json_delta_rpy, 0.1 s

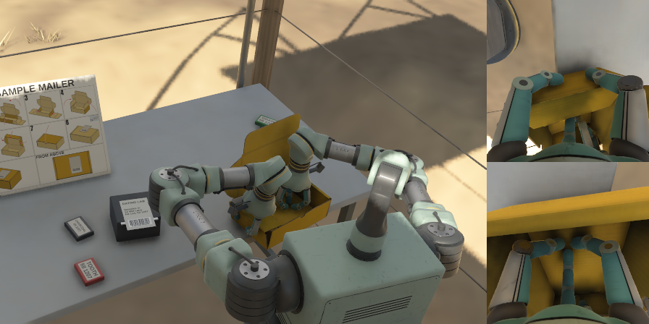R 562 -151 12, 2 1 -100, -96 30 -2, 11, tips 0 -14 141, 13 6 141, -11 7 142. L 484 12 45, 25 4 -97, 69 69 20, 53, tips 0 39 145, 17 -7 141, -42 -18 144. Base. Camera -679 630 1291, 71 -35 -62, -35 -93 12

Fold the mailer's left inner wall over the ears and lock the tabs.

{"right": {"grip": 0.22}, "left": {"position": {"x": -0.6, "y": 0.3, "z": -0.3}, "grip": 0.27}}
